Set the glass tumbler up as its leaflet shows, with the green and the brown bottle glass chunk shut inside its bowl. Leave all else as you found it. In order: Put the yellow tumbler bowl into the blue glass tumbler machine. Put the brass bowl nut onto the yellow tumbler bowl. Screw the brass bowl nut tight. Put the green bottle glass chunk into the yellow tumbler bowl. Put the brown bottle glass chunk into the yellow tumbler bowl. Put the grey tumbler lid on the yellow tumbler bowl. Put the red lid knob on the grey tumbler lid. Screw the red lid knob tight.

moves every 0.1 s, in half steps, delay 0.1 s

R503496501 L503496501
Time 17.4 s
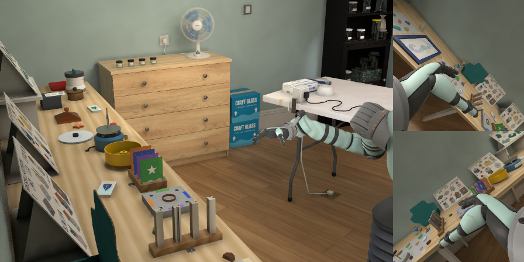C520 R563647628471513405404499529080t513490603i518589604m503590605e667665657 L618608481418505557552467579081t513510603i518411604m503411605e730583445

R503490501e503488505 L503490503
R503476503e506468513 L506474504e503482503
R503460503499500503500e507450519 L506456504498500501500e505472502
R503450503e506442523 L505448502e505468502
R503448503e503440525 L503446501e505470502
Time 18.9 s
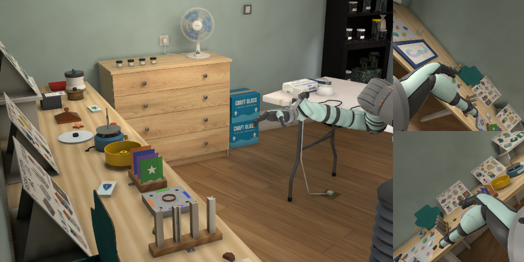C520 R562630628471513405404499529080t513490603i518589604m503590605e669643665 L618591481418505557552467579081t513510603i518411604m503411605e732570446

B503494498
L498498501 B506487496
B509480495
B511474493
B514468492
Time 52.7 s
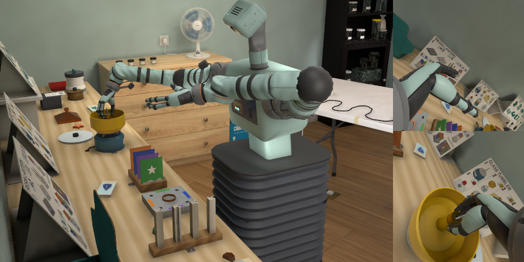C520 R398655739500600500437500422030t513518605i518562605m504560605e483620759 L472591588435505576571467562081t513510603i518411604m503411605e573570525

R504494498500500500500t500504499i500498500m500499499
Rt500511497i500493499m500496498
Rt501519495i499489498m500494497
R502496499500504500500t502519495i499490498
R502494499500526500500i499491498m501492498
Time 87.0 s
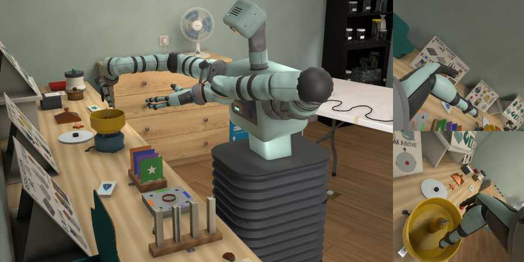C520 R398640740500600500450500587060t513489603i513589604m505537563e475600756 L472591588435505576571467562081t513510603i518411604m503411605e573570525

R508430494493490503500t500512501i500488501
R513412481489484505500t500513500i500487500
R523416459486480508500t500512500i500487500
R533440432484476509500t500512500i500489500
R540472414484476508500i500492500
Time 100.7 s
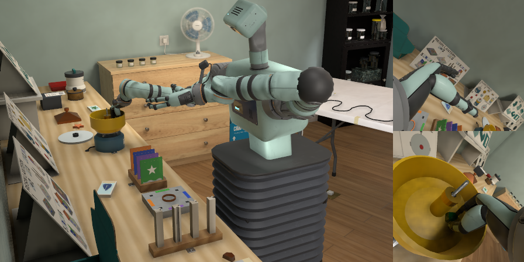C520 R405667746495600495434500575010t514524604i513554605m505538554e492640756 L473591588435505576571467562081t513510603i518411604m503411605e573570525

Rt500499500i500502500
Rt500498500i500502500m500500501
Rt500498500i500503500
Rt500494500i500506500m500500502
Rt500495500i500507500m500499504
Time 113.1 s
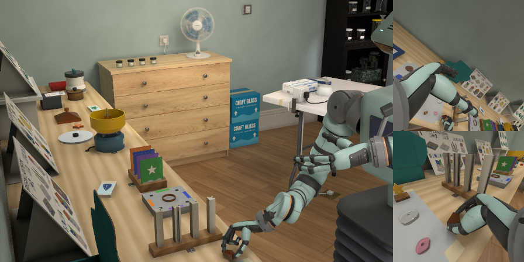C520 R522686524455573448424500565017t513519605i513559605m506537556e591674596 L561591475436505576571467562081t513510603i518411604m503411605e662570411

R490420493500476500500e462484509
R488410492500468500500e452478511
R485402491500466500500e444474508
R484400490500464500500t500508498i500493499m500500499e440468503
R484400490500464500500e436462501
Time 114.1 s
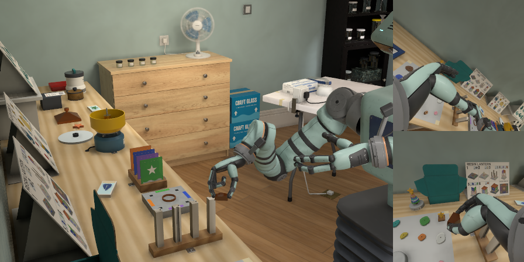C520 R515638518493573433401500511016t513520604i513560605m506537554e564657597 L561591475436505576571467562081t513510603i518411604m503411605e662570411

R494450496498482501500t501508499i501492499
R497472499t500507499i500494499
R502490499
R503496501500500500500m500500501
Rt501507499i501493499
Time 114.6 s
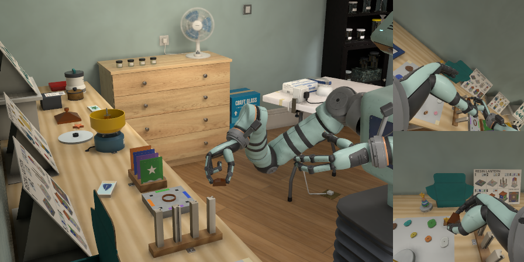C520 R514629517500573432400500500017t513519605i512560605m506538553e556650597 L561591475436505576571467562081t513510603i518411604m503411605e662570411

R501498502
hold
B500498500
B501494500
B501489500
B501484500
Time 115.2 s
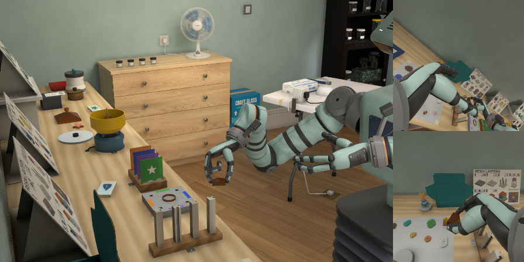C520 R513629518500573432400500500017t513519605i513560606m506538554e555650599 L560591476436505576571467562081t513510603i518411604m503411605e661570413

B502480500
B503476500
B503472500
B503467500
B503463500
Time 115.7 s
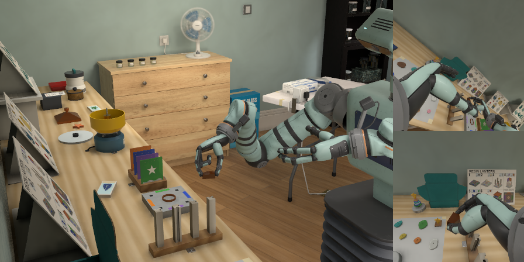C520 R505629531500573432400500500017t513519605i513560606m506538554e548650612 L553591489436505576571467562081t513510603i518411604m503411605e653570426

B504460501
B504456501
B505452500
B505449500
B505446500
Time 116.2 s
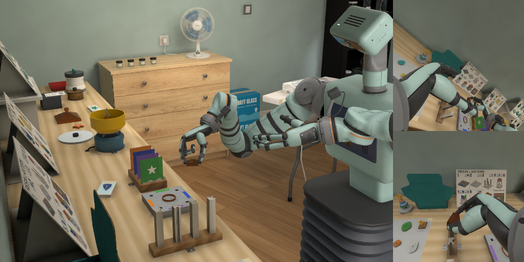C520 R493629553500573432400500500017t513519605i513560606m506538554e535650634 L541591511435505576571467562081t513510603i518411604m503411605e641570448

B505443500
B506440500
B506438500
B506436501
B507434501
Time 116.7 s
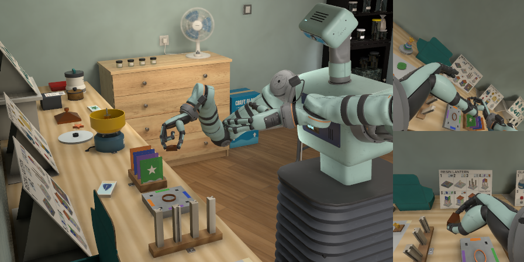C520 R478629580500573432400500500017t513519605i513560606m506538554e522650657 L526591538435505576571467562081t513510603i518411604m503411605e628570472

B507432500
B507430500
B507429500
B507428500
B507427501
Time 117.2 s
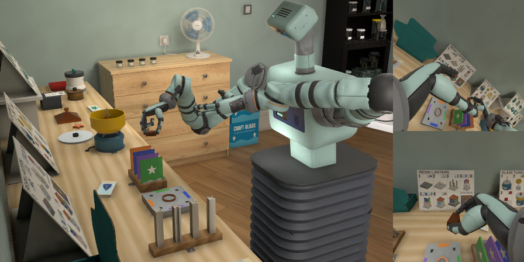C520 R459629614500573432400500500017t513519605i513560606m506538554e503650690 L506591572435505576571467562081t513510603i518411604m503411605e609570505

B507427501
B507427500
Rt499507498m500499501 B507428500
B507428500
B507429500
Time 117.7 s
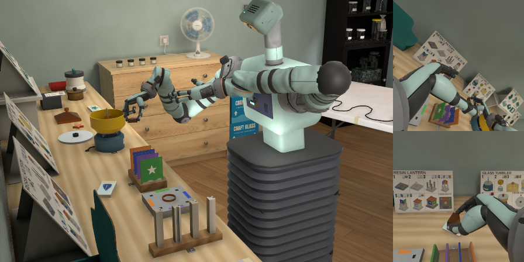C520 R436629653500573432400500500016t512519604i513560606m506537555e479650733 L484591611435505576571467563081t513510603i518411604m503411605e585570548

B507429501
B506430501
Rt501506499 B506432500
B506435500
B506437500
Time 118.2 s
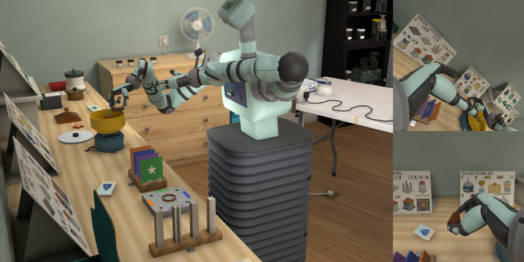C520 R417629687500573432400500500016t512519604i513560606m506537555e460650767 L465591645435505576571467563081t513510603i518411604m503411605e567570582

B506439500
B506442501
B506444501
B505447500
B505450500
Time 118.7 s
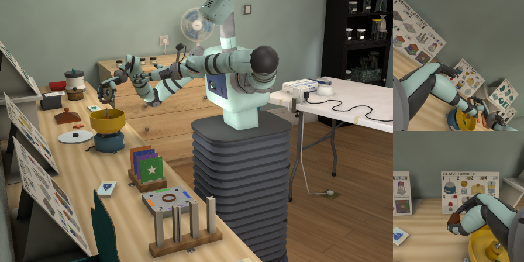C520 R403629712501573432400500499016t512519604i513560606m506537555e446650789 L451591671435505576570467563081t513510603i518411604m503411605e553570605

B505454500
B504458500
B503461500
B503465500
B503469501
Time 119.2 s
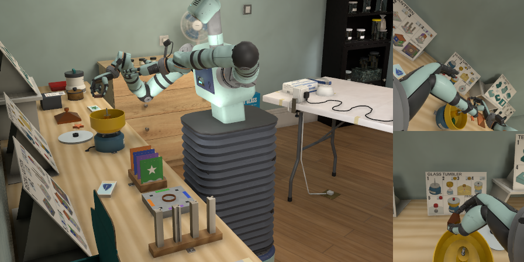C520 R391629733501573432400500499016t512519604i513560606m506537555e434650812 L439591692435505576570467563081t513510603i518411604m503411605e541570627

B503474501
B502478500
B502482500
B501487500
B501491500
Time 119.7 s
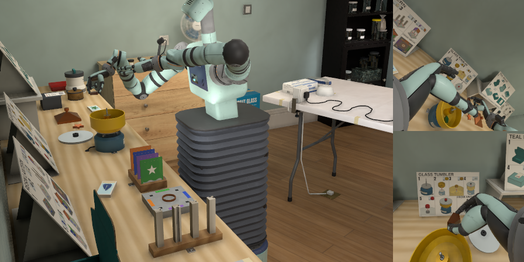C520 R384629745501573432400500499016t512519604i513560606m506537555e426650825 L432591703435505576570467563081t513510603i518411604m503411605e534570640

hold
Rt502507499
hold
hold
hold
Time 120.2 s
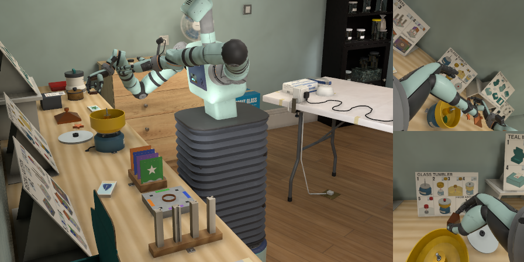C520 R384629745501573432400500499016t513519604i513560606m506537555e425650826 L432591704435505576570467563081t513510603i518411604m503411605e533570641

hold
R503502503505496502500
R507506501511492504500
R510510502518486505500
R512514503525480506500
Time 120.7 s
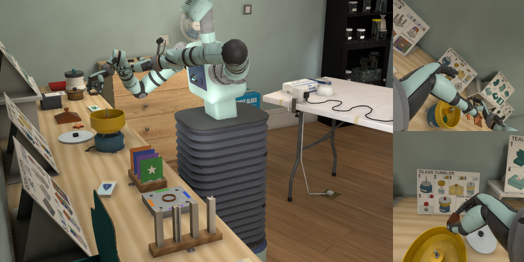C520 R385631746503579438400498493016t514519604i513560606m506537555e425648827 L432591704435505576570467563081t513510603i518411604m503411605e533570641

R514516502528478507500
R515518504528478509500
R515520504528478509500t500506499i501492498
R514520502528478507500
R513520500528478507500
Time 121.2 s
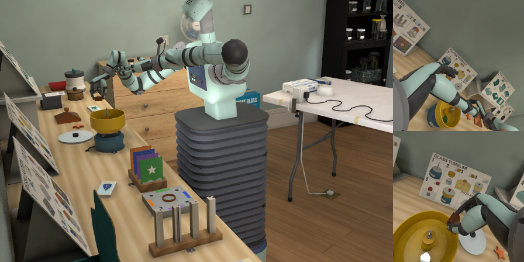C520 R388637747506592460404495473016t514519605i513559605m506537555e422645828 L432591704435505576570467563081t513510603i518411604m503411605e533570641

R513520500530478508500
R513520500530478508500
R512522501528478507500t500508499e495494489
R512526501522482505500i501494499
R512534503516488506500
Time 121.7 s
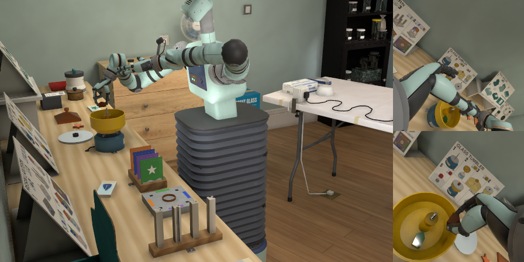C520 R391645747505599488412499453017t513519605i513559605m506537555e419641827 L432591704435505576570467563081t513510603i518411604m503411605e533570641

R511548504508492503500
R508560503
R505562502500500500500
R503556501
R501542502
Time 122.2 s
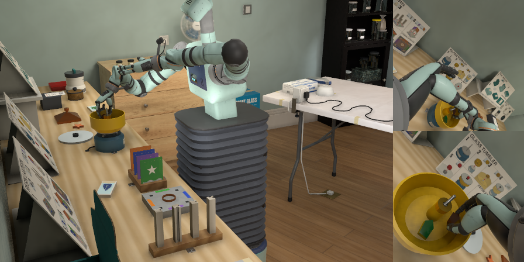C520 R393660748504600494414500449016t513519605i513559605m506537555e425648828 L432591704435505576570467563081t513510603i518411604m503411605e533570641

R502526504
R500516504
R500512504
R501506502
Ri501492498
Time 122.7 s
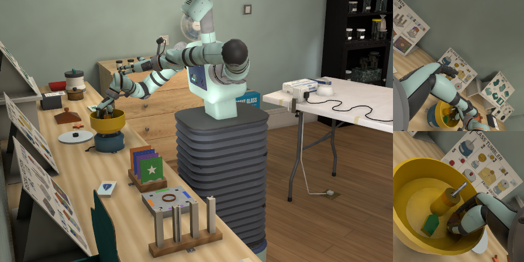C520 R392667749504600494414500449016t513519605i513559605m506537555e428651830 L432591704435505576570467563081t513510603i518411604m503411605e533570641

Rt500509498i501490498m500501499
Rt500510498i501489498m500501498
R501498502t501512497i501488497
hold
hold
